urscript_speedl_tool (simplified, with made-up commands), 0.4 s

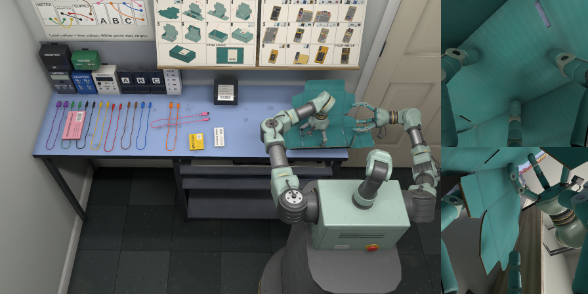R 602 1536 1223, -97 21 14, -25 -88 -41, 113, tips 0 -65 147, 56 32 146, -56 32 146. L 427 1604 1180, 1 100 0, -100 1 10, 92, tips 0 53 146, 47 -27 146, -47 -27 147. Base. Camera 2421, -1 82 57, 100 1 0

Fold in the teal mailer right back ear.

right: speedl(in_tool([0.033, 0.064, 0.086, 0.00, 0.00, 0.00]), a=5)
right: rq_move(52)
right: set_thumb([0.000, -0.003, -0.001])
right: set_index([0.000, 0.000, 0.000])
right: set_middle([0.000, 0.000, 0.000])
left: speedl(in_tool([0.000, 0.000, 0.000, 0.00, 0.00, 0.00]), a=5)
left: rq_move(117)
left: set_thumb([0.000, 0.003, 0.002])
left: set_index([0.000, 0.000, 0.000])
left: set_middle([0.000, 0.000, 0.000])
set_base([0.000, 0.000, 0.000])
